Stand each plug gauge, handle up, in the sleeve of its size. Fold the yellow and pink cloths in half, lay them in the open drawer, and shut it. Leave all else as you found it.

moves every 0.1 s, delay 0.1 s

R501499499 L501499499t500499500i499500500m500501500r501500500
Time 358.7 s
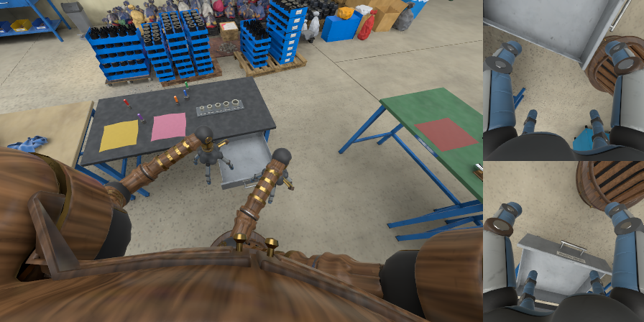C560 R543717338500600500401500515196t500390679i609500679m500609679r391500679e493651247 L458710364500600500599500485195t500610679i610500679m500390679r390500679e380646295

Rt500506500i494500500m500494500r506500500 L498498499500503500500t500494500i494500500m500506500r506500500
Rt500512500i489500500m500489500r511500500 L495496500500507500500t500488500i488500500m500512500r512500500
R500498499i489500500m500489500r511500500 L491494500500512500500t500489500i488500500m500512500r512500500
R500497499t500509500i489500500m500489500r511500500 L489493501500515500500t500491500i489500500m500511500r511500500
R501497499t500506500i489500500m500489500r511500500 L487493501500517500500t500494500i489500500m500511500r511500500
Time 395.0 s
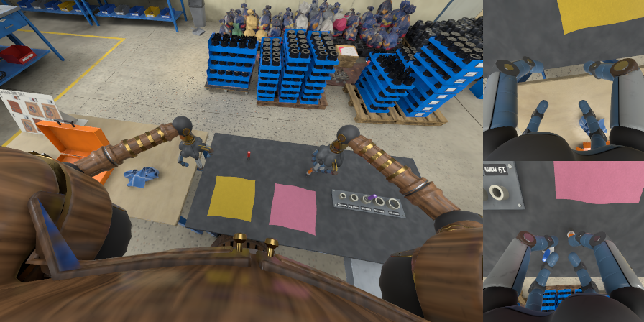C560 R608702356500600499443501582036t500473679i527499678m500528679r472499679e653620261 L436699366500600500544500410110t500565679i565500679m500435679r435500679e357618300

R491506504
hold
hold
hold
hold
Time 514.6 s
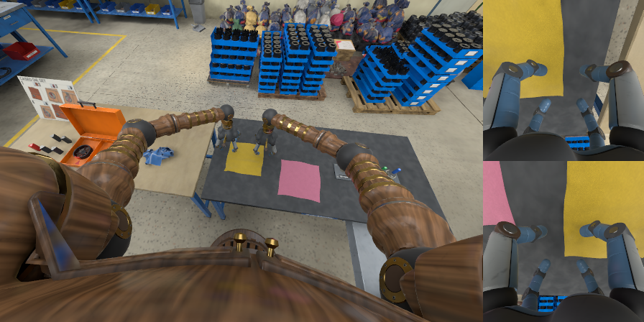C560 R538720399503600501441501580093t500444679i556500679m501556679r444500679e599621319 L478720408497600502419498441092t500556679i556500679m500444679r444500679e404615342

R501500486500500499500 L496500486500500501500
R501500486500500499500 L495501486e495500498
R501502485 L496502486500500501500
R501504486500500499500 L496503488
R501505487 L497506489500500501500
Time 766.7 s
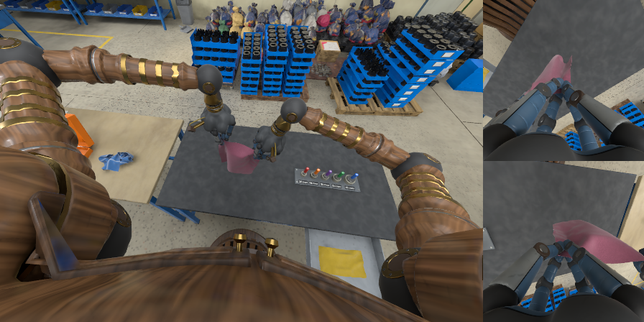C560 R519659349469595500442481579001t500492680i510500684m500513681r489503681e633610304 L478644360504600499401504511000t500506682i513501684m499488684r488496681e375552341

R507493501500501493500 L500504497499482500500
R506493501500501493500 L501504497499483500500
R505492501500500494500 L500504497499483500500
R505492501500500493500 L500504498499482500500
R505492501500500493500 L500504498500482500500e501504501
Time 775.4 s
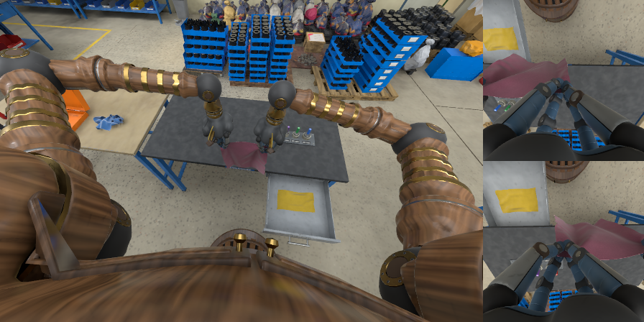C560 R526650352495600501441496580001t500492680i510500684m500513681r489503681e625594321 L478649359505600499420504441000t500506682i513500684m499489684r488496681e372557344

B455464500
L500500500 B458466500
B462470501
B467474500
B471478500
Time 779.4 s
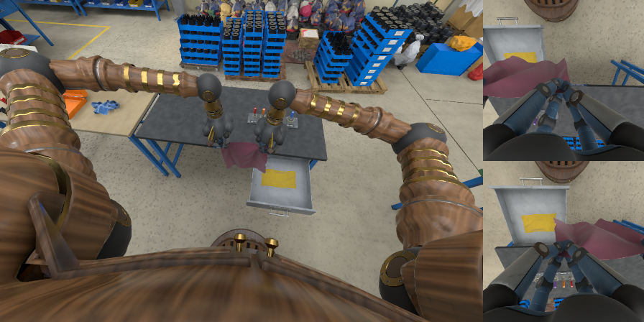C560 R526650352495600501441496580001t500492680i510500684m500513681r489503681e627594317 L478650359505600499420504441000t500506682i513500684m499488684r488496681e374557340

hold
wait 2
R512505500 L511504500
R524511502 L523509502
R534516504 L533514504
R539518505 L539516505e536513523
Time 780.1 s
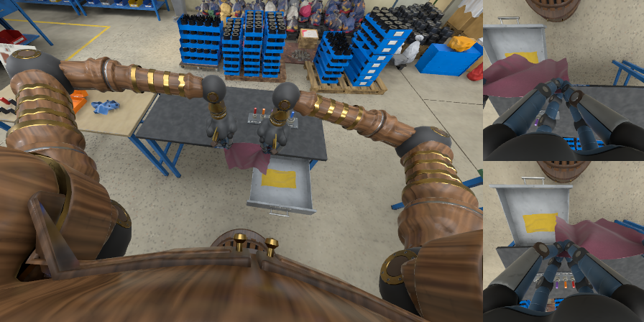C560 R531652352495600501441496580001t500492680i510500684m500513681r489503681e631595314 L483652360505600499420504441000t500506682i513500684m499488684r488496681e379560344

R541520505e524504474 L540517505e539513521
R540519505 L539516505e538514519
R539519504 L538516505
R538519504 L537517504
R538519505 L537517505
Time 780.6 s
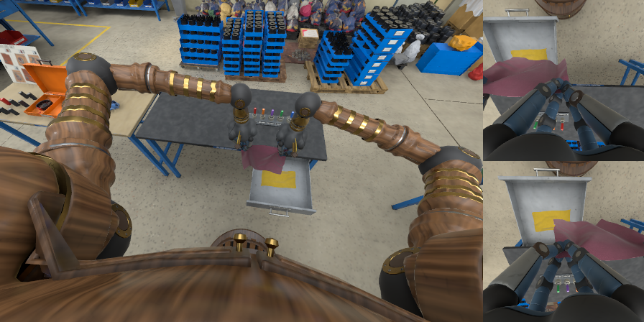C560 R552663355495600501441496580001t500492680i510500684m500513681r489503681e643598298 L504661363505600499420503441000t500506682i513500684m499488684r488496681e399567355

R539519505e515503477 L538517505e539514511
R539519505e514501478 L538517505e540512509
R539519505e511502479 L537517505e539515508
R537521504e509505481 L536519505e537517504
R535524504e506507483 L533523505e536518503
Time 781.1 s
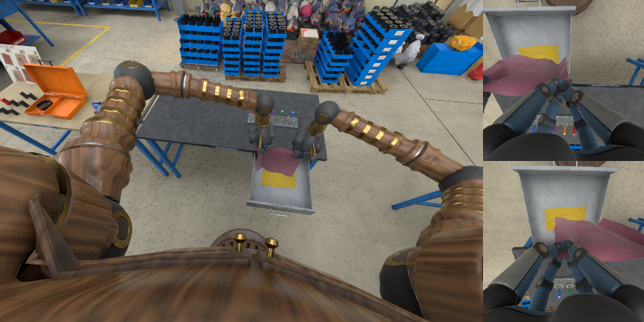C560 R574675359494600501441496580001t500492680i510500684m500513681r489503681e651601284 L525672366504600499419503441000t500506682i513500684m499488684r488496681e421575360

R530529504e503509487 L528528505e532520500
R524534504e500512491 L522532504e527523497
R517537503e496515494 L515536503e522524496
R512536503e494515497 L509536502e517522496
R507529501 L505529502
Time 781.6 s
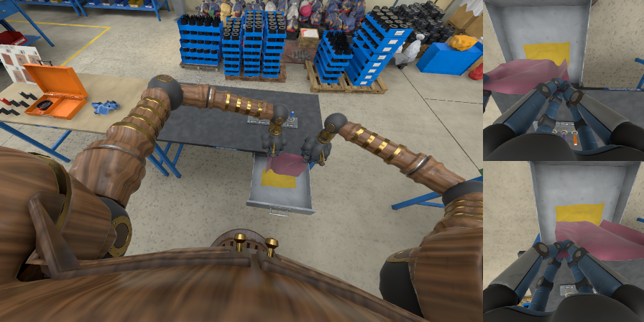C560 R590693361494600500441496580001t500492680i511500684m500513681r489503681e653606277 L540689369504600498419503441000t500506682i513500684m499488684r488496681e438587360

R503521500 L502520501
R501510500 L499510500
hold
hold
R499499499
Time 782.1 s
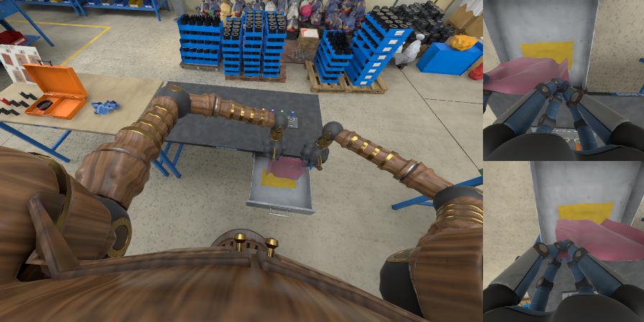C560 R592703362495600501441496580001t500492680i511500684m500513681r489503681e651611275 L542699370505600499420503441000t500506682i513500684m499488684r488496681e441592359

hold
hold
hold
hold
hold
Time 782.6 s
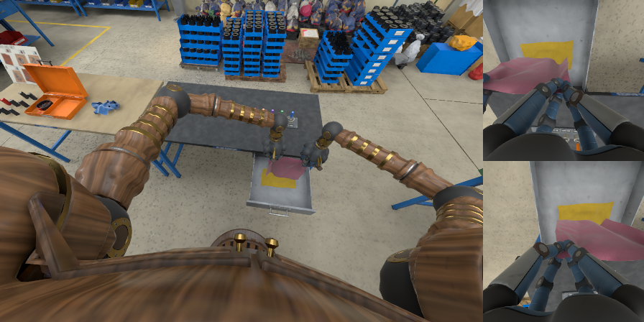C560 R592703362495600501441496580001t500492680i511500684m500513681r489503681e651611275 L542699370505600499420504441000t500506682i513500684m499488684r488496681e441592359

hold
R498504491 L497505492
R497510483 L495512484
R496512479 L494514478e500508498
R495510477 L494513477
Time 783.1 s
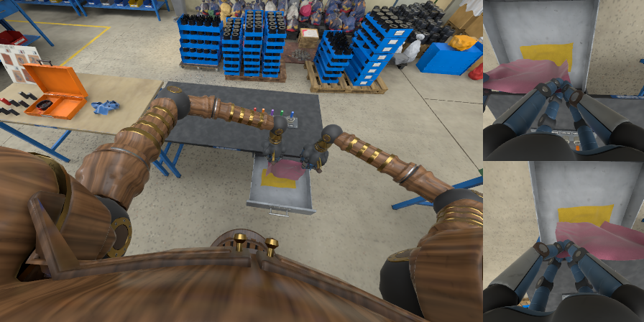C560 R592706359495600501441496580001t500492680i511500684m500513681r489503681e651612273 L542701366505600499419504441000t500506682i513500684m499488684r488496681e440594358

R495510475501501500500e503506484 L494511476501500500500
R495509475502501500500 L494510474502500499500
R496507475503500500500 L494509473503500499500
R496506474503500500500 L494508473503500500500
R496506474502500499500 L495508473502500500500e502506498
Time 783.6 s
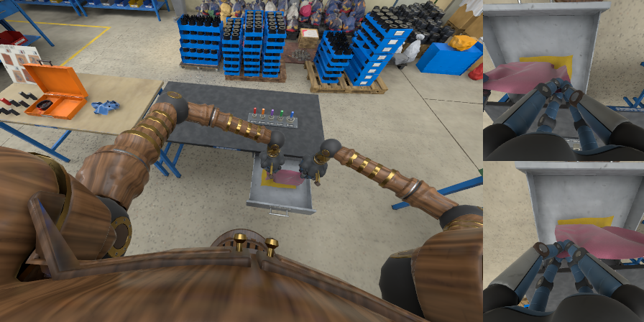C560 R589711346495600504441494581001t500492680i511500684m500513681r489503681e654616262 L539708353506600502420506441000t500506682i513500684m499488684r488496681e438598357

R496507474502500499500 L495508473502500500500e502506498
R496509475502500500500 L495509474502500500500e502508497
R495510476502500500500 L495511475502500500500e502510496
R495510476 L494512475502500500500e503511496
R496511476501500499500 L495513475e503512496
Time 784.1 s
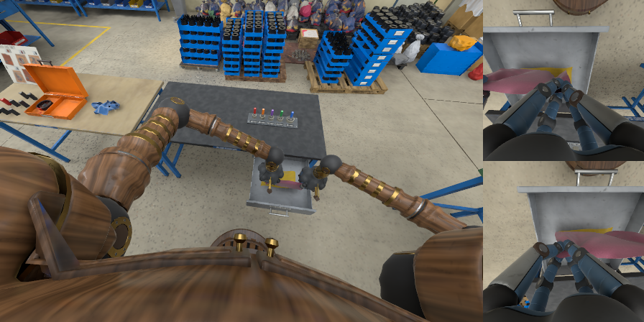C560 R587716333495600509441490580001t500492680i511500684m500513681r489503681e655619249 L537713340506600507420509441000t500506682i513500684m499488684r488496681e439603356

R496512477 L495513476501500500500e503513495
R497513477501500500500 L495514476501500500500e503513494
R496514478 L496515478e503513494
R496514478 L495516478e503514494
R497515479498500500500 L495517479499500500500e502514493
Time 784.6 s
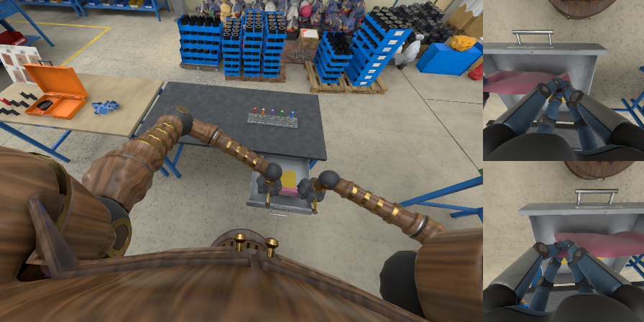C560 R585723321496599511441489580001t500492680i511500684m500513681r489503681e655622239 L535721327506599508420510441000t500506682i513500684m499488684r488496681e441610353

R497516481497500500500 L496517480497500500500e502513493
R497515483497500500500 L496516481497500500500
R497512485 L496514485498500500500
R498506491499500500500 L497508491
R499502496
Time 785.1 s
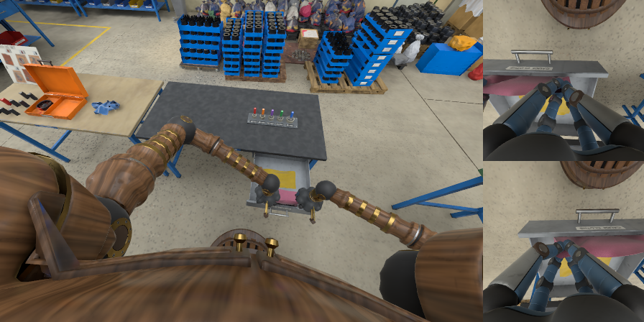C560 R584732311496600507441492580001t500492680i511500684m500513681r489503681e653624235 L534730316506600505420508441000t500506682i513500684m499488684r488496681e441617349

hold
hold
hold
R502500507496500501500 L501501508496500501500
R504502515491500501500 L503502516492500501500
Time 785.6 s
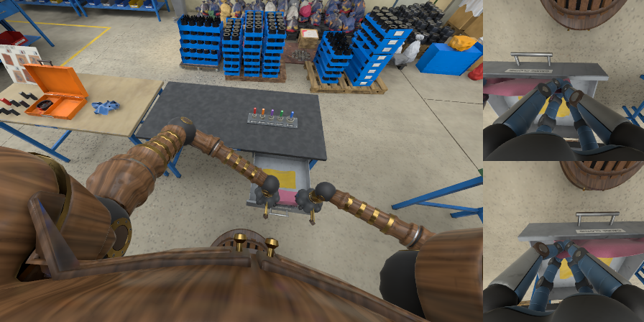C560 R584733310496600506441492580001t500492680i511500684m500513681r489503681e653624235 L533731316506600505420508441000t500506682i513500684m499488684r488496681e441618349

R505504518490500501500 L504503521490500501500
R504505519490500501500 L504505523490500501500e504495503
R504507518491500501500 L504507521491500501500
R503509516492500501500 L504509519492500501500
R502510514493500501500 L502511517493500501500
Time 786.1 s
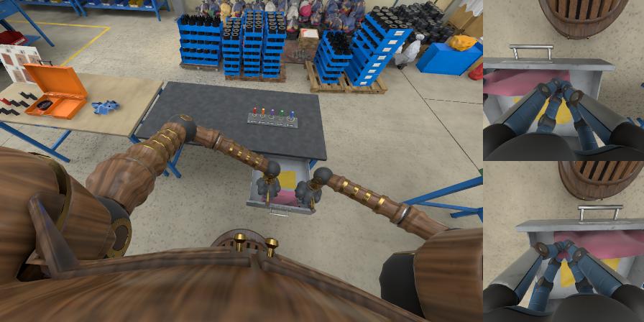C560 R586736318493599489441505580001t500492680i511500684m500513681r489504681e651625251 L536734326503599488420495441000t500506682i513500684m499488684r488495681e442616350

R502511514494500501500 L502512517494500501500
R502513513494500501500 L502514516494500500500
R502514513494500501500 L502515516494500500500
R501514512495500501500 L501516515494500501500
R501514511496500500500 L501517513495500501500e516510492
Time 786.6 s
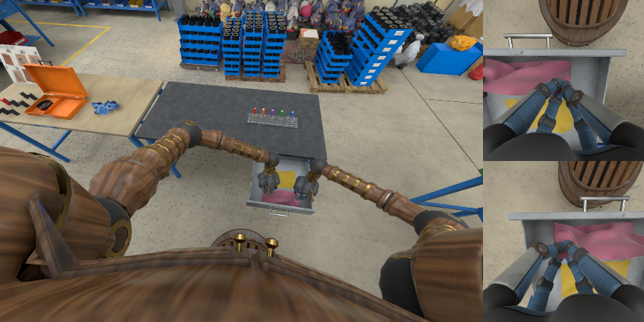C560 R588743326491597476440514579001t500492679i510500684m500513681r489504681e645629264 L538741335502597475420486442000t500506682i513500684m499488684r488495681e446621347

R501515509497500500500 L501517512497500500500e516509492
R501516509497500500500 L501517511497500500500e517511491
R501515508497500500500 L500517510497500500500e517511490
R501512507498500500500 L500515508497500500500
R500506504499500500500 L500508505
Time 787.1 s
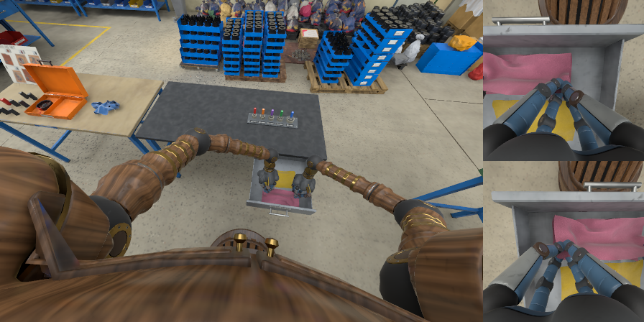C560 R589752331490594468440520578001t500492679i510500684m500513681r489504681e637633273 L539751341500594466420480444000t500506682i513500684m499488684r488495681e455627342

hold
hold
hold
hold
hold
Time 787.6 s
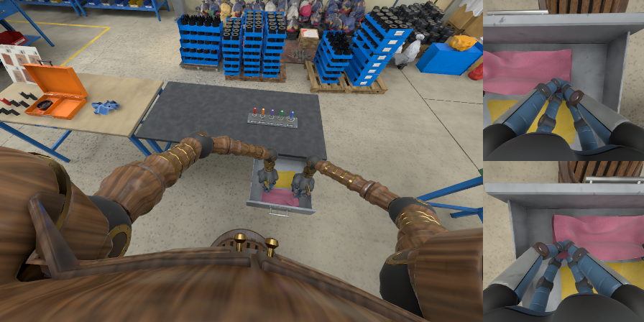C560 R589754333489594467440520578001t500492679i510500684m500513681r489504681e635634275 L539754343500594465420479444000t500506682i513500684m499488684r488495681e457628340

hold
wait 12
R500504502 L499504502
R501509505 L500509505
R501510506 L500510506
R501509505 L499509506
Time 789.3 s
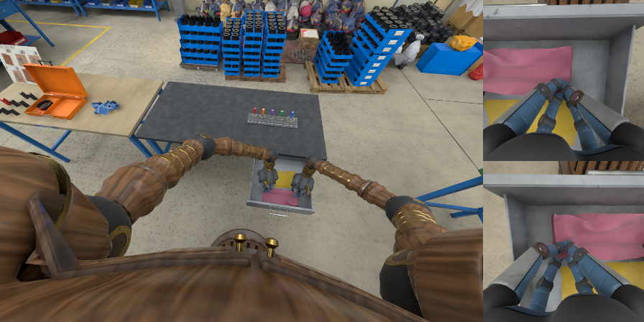C560 R589757334489594467440521577001t500492679i510500684m500513681r489504681e634635276 L540757344500594465420479444000t500506682i513500684m499488684r488496681e459629339

R501505503 L499505503
hold
L498501500
hold
hold
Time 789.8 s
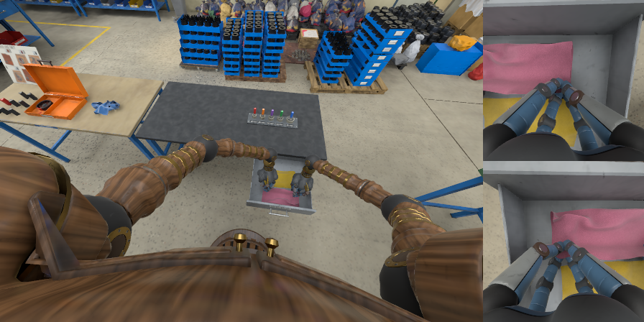C560 R590759336489594467440520578001t500492679i510500684m500513681r489504681e632636278 L540758346500594465420479444000t500506682i513500684m500488684r488495681e461631338

Rt500516490i470500482m500473483r526496483 L498500499r525504484
R499498499t500508494i483500490m500483488r517496488 Lt500489494i481500488m500519490r516504489
R499497499t500492498i501500494m500501495r494496499 L498499500t500508498i502500496m500499496r498504495
Rt500483500i512500495m500516500r484496500 Lt500520497i506500493m500486495r482504501
R500498499t500483501i519500498m501517500r479496501 L499498499t500522497i515500497m500483497r481504501
R499497499t500484501i520501498m501516501r485498499 Lt500519498i517500497m500477498r484503500
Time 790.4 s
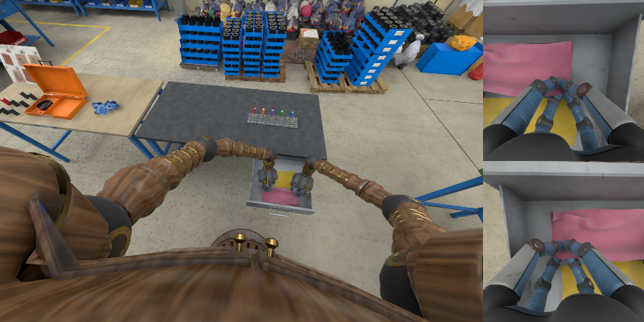C560 R590758336490594467440520578010t500486678i512500680m499515678r485501680e632636278 L539758346500594465420479444005t500511680i515500680m500487681r485497678e461631338

Rt500493500i511500500m501506500r494500499 L499497499t500507500i512500501m500490499r495502499
R499497501t500498500m500500499 L499497500i504500500m500498499r500501499
R500495505i499500501r501500500 L500494505m500503499
R501492510t500501500e498495512 L501491510t500499500m500503500
R501489512i499500500m500499500e499493513 L501489512r501500500
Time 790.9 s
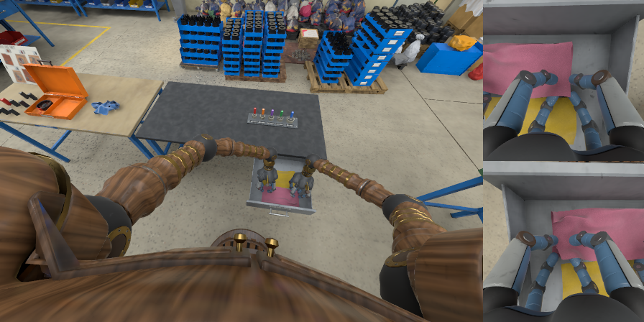C560 R590757337490594467440520578037t500472679i529500679m500528679r471500679e632635278 L540757347500594465420479444038t500529679i529500679m500471679r471500679e461630338

R500486511 L500487510
R500484508 L500484508
R500483505 L500483505
R500483504 L500483504e501490507
R500484504 L500482504
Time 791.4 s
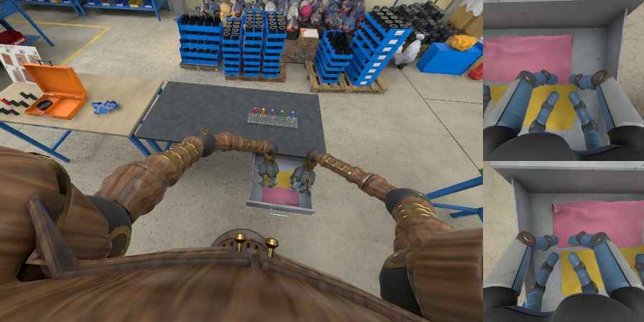C560 R591749342490594467440520578036t500472679i528500679m500528679r472500679e634631281 L540749352500594465420479444036t500528679i528500678m500472679r472500679e460626341

R500486503 L499479503
R499487500 L499473501
R499487499 L498464496e488482513
R499485499 L496459492501500500500
R499482498 L495467487507500500500
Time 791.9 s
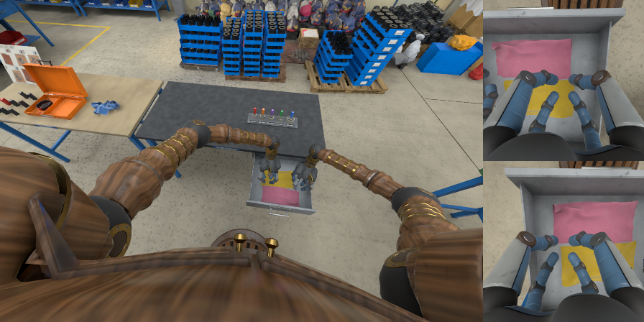C560 R591742343490594467440520578036t500472679i528500679m500528679r472500679e636628281 L540736353500594466420480444036t500528679i528500678m500472679r472500679e454618347

R500481497501500500500e508491499 L494480481513500499500
R499481496504500499500 L492491475515500499500
R499482495506500498500 L491498471516500499500e490488506
R500483494507500498500 L491501469517500498500e495491504
R500484494508500498500 L490502470517500498500
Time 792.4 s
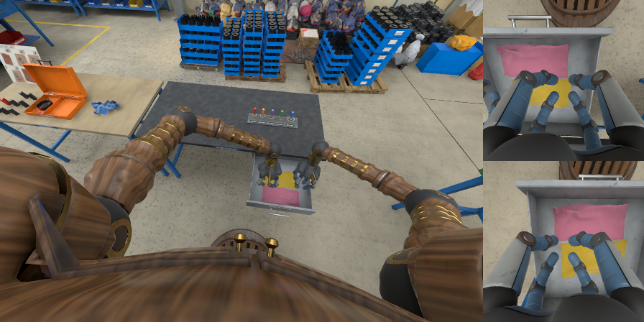C560 R591732342491596473441517579036t500472679i528500679m500528679r472500679e643623277 L537726343502599489420495441036t500528679i528500678m500472679r472500679e443608353

R499484493508500497500 L490503470516500499500
R499485493507500497500 L490503469516500499500
R499487493507500498500 L490503469517500498500
R499488493507500498500 L490503470517500498500e514516491
R499489494506500498500 L490503470517500499500e520518489
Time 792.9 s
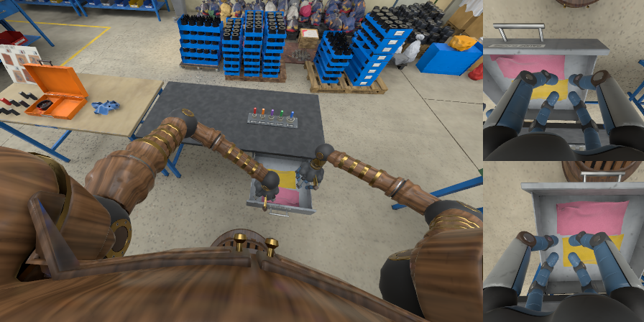C560 R591724340496599487441508580036t500472679i528500679m500528679r472500679e650620267 L532728328506598521420517443036t500528679i528500678m500472679r472500679e444612352

R499490495505500498500 L491504470517500499500e523522486
R500492495505500498500 L491504472517499499500e524524484
R499493496504500499500 L491503475515499499500e524523483
R499494497503500499500 L493503480512500499500
R499495497503500499500 L495502485509500500500
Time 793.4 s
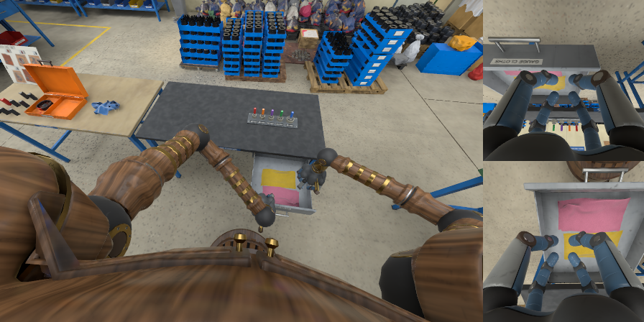C560 R592720338499600498441501581036t500472679i528500679m500528679r472500679e653618261 L528729314509586550421536450036t500528679i528500678m500472679r472500679e455623344

L496501492
L498501497502500500500
hold
hold
L499499499
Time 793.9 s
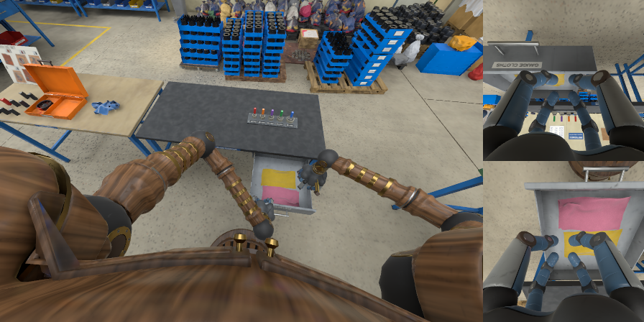C560 R592719338500600500441500581036t500472679i528500679m500528679r472500679e654618259 L527730310509582557421541454036t500528679i528500678m500472679r472500679e459627341

hold
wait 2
R498499500 L498500500
R497499500
L498499500
hold
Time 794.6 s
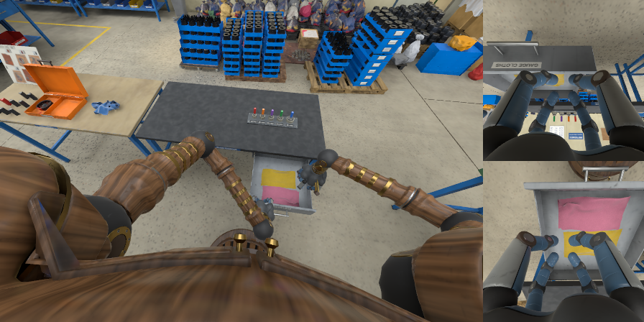C560 R591719338500600500441500581036t500472679i528500679m500528679r472500679e653618259 L526730310509582557421541454036t500528679i528500678m500472679r472500679e459627341

hold
hold
L498510494504500500500t500495500i496500500m500505500r505500500
L498521488508500499500
L498530482512500498500t500495500i496500500m500506500r505500500e522529471
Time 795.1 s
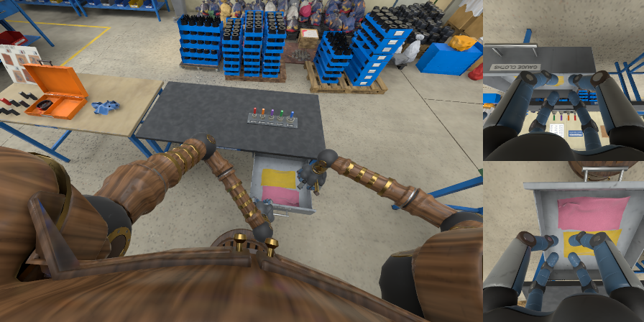C560 R591719338500600500441500581036t500472679i528500679m500528679r472500679e654618259 L526733309509580560421543455032t500526679i527500679m500474679r474500679e460629339

L497536481514500498500t500495500i495500500m500506500r506500500e524532464
L498536489513500498500t500495500m500506500r505500500e518528466
L500532501510500498500t500495500i495500500m500506500r506500500e511519474
L501523511t500495500i495500500m500506500r506500500e504508489
L502514517t500495500i495500500m500506500r506500500e500499501
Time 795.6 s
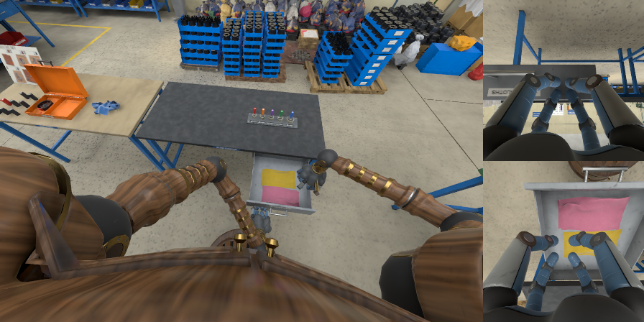C560 R591719338500600500441500581036t500472679i528500679m500528679r472500679e653618260 L526751306511564576423554465016t500518679i521500679m500482679r482500679e470644323

L502506522t500495500i495500500m500506499r506500499e498494509
L502501525t500495500i495500500m500507499r506500499e497491512
L504499535t500494500i495500500m499504501r504499501e496487516
L506499544t500494499i494500499m499504500e496484518
L507500551t500493499i493500499m499504500r505498500e495482519
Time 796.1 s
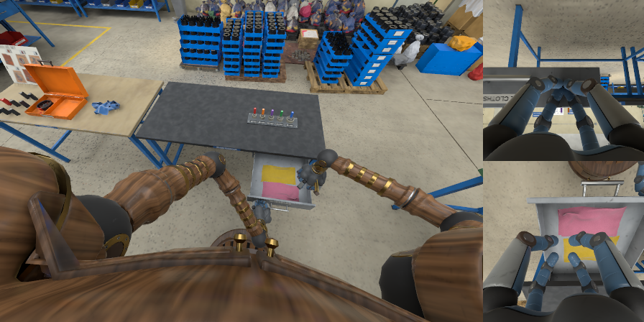C560 R591719338500600500441500581036t500472679i528500679m500528679r472500679e653618260 L528753321511565576423554465003t500513681i515500680m501490680r489501679e469641326

L507499555i493500499r505499499e486487517
R499499499 L507499556t500494498i492500499e477494513
L507499556t500493496i493499496m499507496r506499496e473499508
L507498556i493499496r507499496e474502504
L507498556e480501503
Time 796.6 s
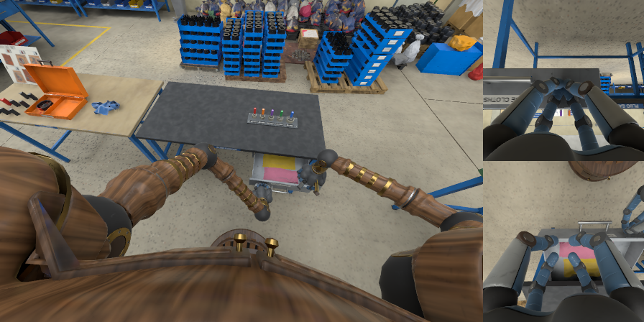C560 R591719338500600500441500581036t500472679i528500679m500528679r472500679e653618259 L533754350511565575423553465001t500511681i513501681m501490681r490501680e460637333

L507498555t500492496i492499496m499508496r508498496e492495506
L507498555t500493496m500508496e500493507
L508498555i492500496e497499502
L507498553r507498496
L505498546
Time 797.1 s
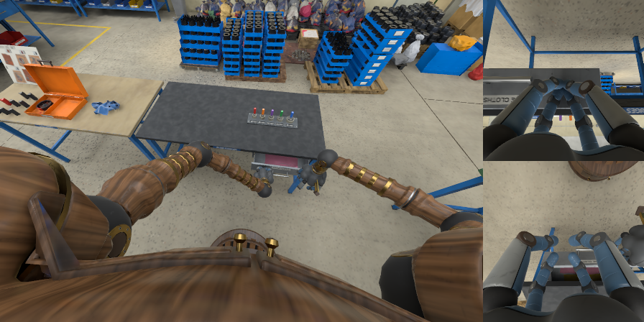C560 R591719338500600500441500581036t500472679i528500679m500528679r472500679e653618259 L537754380510565575423553465001t500511681i513501681m501490681r490500680e455636335

L504498538t500494496r507497496
L503498528r506497496
L502498519m500507495
L500498510
Lt500494497i493500496m501507496r506497497
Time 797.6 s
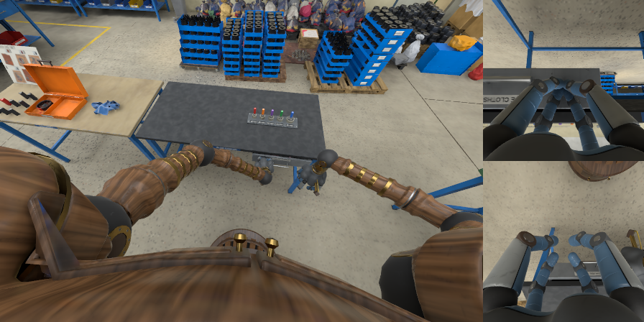C560 R591719337500600500441500581036t500472679i528500679m500528679r472500679e653618259 L540754396511565575423554465001t500511680i513501681m501490680r490500679e457635335

L499499500m501507496
Lt500495497r505497497e505499500
hold
Li493501496m501507496
hold
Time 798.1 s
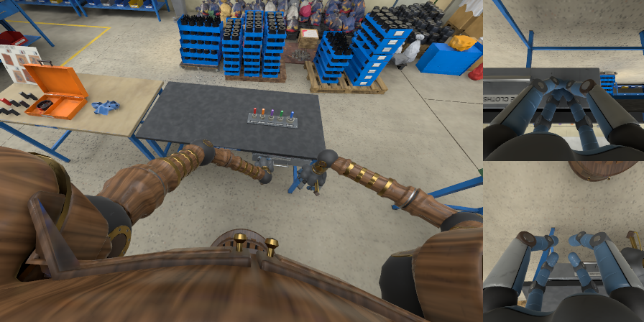C560 R591719337500600500441500581036t500472679i528500679m500528679r472500679e653618259 L540754396511565575423554465002t500511680i513501680m502490680r490500679e458634336

L500499501r505496497
L500499504i494501496m501506496
L500499505t500496497
L500499505r504496498
L500499504m501506497
L500499503m501506497r504498498
